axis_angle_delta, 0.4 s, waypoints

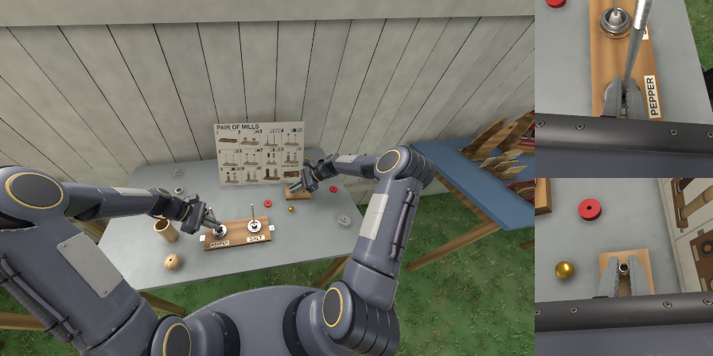R 561 -211 43, 9 70 -71, 99 -13 0, 12. L 408 126 73, -10 -70 -71, -99 15 0, 5. Base. Camera 52 -13 696, 67 -11 -73, -15 -99 0

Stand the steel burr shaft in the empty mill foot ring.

right position: 0.0 0.0 0.0; rotation: -0.36 -0.33 0.87 0.1; gripper: 0.0
left position: 0.0 0.0 -0.4; gripper: 0.0
base: 0.0 0.0 0.0
